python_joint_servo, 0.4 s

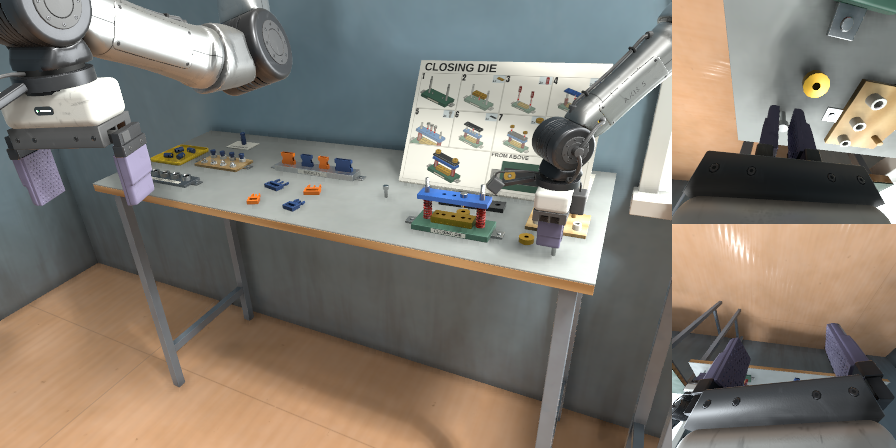R joints 29 -10 16 88 -18 -113 -17, 547 -257 1118, 0 0 -100, 0 -100 0, 94. L joints 4 51 -79 98 17 -49 -38, 144 293 837, 0 0 -100, -94 35 0, 15. Torso joints 644. Base. Camera 968 80 1304, -87 -18 -47, -16 98 -8
right.servo_j([0.507, -0.183, 0.286, 1.531, -0.319, -1.967, -0.297])
right.gripper.move(0.094)
left.servo_j([0.076, 0.894, -1.387, 1.717, 0.289, -0.857, -0.663])
left.gripper.move(0.015)
torso.move(0.644)
base.move(0.000, 0.000, 0.000)

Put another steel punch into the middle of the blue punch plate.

left.servo_j([0.076, 0.901, -1.386, 1.729, 0.289, -0.863, -0.661])
left.gripper.move(0.000)
